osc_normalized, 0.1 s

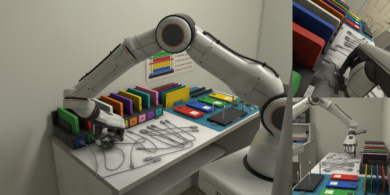R 611 268 5, 9 -3 -100, 8 -100 3, 0, tips 24 52 155, 26 79 157, 9 64 90, -14 61 80, -31 59 73. Base. Camera -317 684 572, 79 -51 -34, -55 -84 -2

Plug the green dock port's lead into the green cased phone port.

[0.000, 0.000, 0.000, 0.000, 0.000, 0.000, 1.00, 0.000, 0.000, 0.000, 0.000, 0.000, 0.000, 0.000, 0.000, 0.000, 0.000, 0.000, 0.000, 0.000, 0.000, 0.000, 0.000, 0.000, 0.000]
